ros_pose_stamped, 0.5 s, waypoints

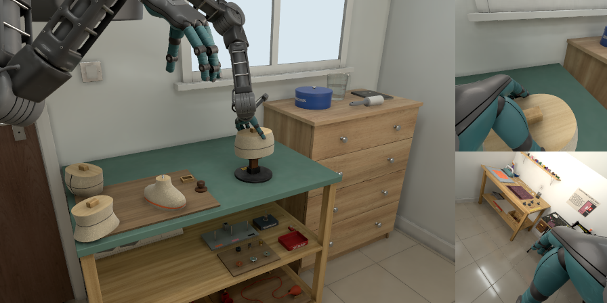R 455 -233 553, 2 7 -100, 97 -25 0, 96, tips 15 -12 123, 21 106 124, 4 106 125, -13 107 122. L 325 462 191, 31 41 -86, 82 -57 3, 96, tips 15 16 121, 21 -107 123, 4 -107 125, -13 -106 122. Base. Camera 785 -781 649, -39 84 -38, 91 42 -1
right_pose: {position: {x: 0.4555, y: -0.2326, z: 0.5529}, orientation: {x: -0.792, y: -0.610, z: -0.028, w: 0.020}}
right_gripper: {position: 0.0960}
right_thumb: {thumb_x: 0.0149, thumb_y: -0.0120, thumb_z: 0.1231}
right_index: {index_x: 0.0211, index_y: 0.1056, index_z: 0.1242}
right_middle: {middle_x: 0.0040, middle_y: 0.1063, middle_z: 0.1253}
right_ring: {ring_x: -0.0125, ring_y: 0.1067, ring_z: 0.1216}
left_pose: {position: {x: 0.3246, y: 0.4617, z: 0.1909}, orientation: {x: -0.853, y: -0.448, z: -0.243, w: 0.113}}
left_gripper: {position: 0.0960}
left_thumb: {thumb_x: 0.0148, thumb_y: 0.0163, thumb_z: 0.1214}
left_index: {index_x: 0.0214, index_y: -0.1074, index_z: 0.1235}
left_middle: {middle_x: 0.0038, middle_y: -0.1067, middle_z: 0.1250}
left_ring: {ring_x: -0.0128, ring_y: -0.1061, ring_z: 0.1218}
base: {forward: 0.0000, left: 0.0000, turn_left: 0.000}

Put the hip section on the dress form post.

right_pose: {position: {x: 0.4554, y: -0.2325, z: 0.5534}, orientation: {x: -0.791, y: -0.610, z: -0.029, w: 0.021}}
left_pose: {position: {x: 0.3246, y: 0.4617, z: 0.1809}, orientation: {x: -0.853, y: -0.448, z: -0.243, w: 0.112}}
left_gripper: {position: 0.0935}
left_thumb: {thumb_x: 0.0117, thumb_y: -0.0118, thumb_z: 0.1244}
left_index: {index_x: 0.0177, index_y: -0.0814, index_z: 0.1284}
left_middle: {middle_x: 0.0065, middle_y: -0.0908, middle_z: 0.1260}
left_ring: {ring_x: -0.0108, ring_y: -0.0973, ring_z: 0.1237}
base: {forward: -0.0001, left: -0.0003, turn_left: 0.001}
